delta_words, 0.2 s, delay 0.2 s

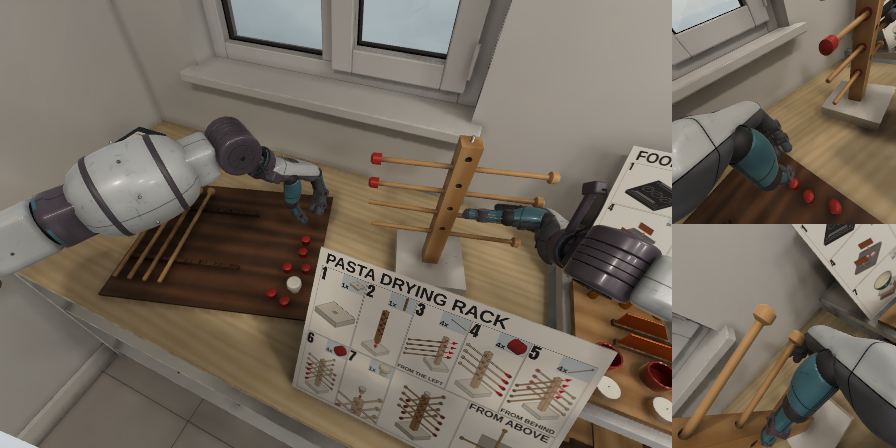R 316 490 474, -66 38 64, 74 46 49, 119, tips 21 -14 152, 30 130 153, 6 130 155. L -64 559 546, 14 98 -14, -64 -2 -76, 23, tips 22 -36 153, 33 -79 155, 9 -80 155. Base. Head 17 48. Camera 685, 0 74 67, 100 0 0

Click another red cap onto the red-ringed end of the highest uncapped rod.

R right 0 close 1t500500500i500500500m500499500 L left 10 down 57 away 3 tipaway 9 cw 7 tipleft 7 open 1t500500500i500500500m500500500 B500500500
